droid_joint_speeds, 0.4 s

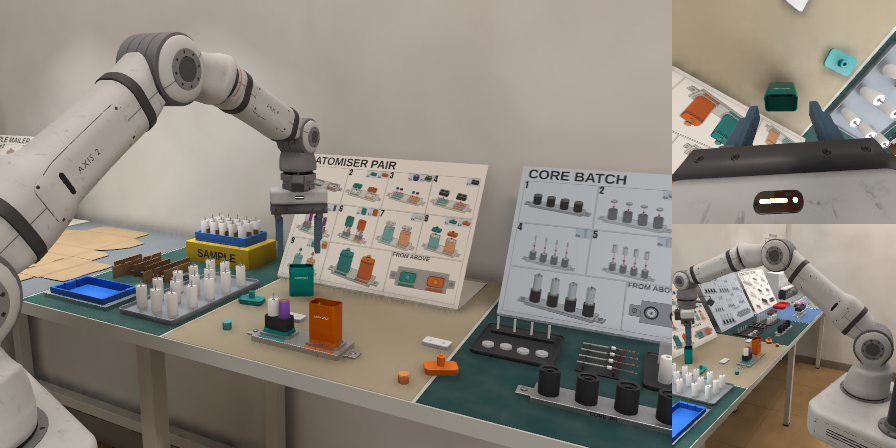R joints -17 48 65 0 67 -37, 708 196 900, 0 0 -100, -81 58 0, 63. Torso joints 429. Base. Camera -61 -696 1208, 68 70 -21, 72 -70 0

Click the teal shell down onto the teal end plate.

[0.00, 0.04, -0.03, -0.01, 0.01, 0.04, 0.43, -0.001, 0.000, 0.000, 0.000]
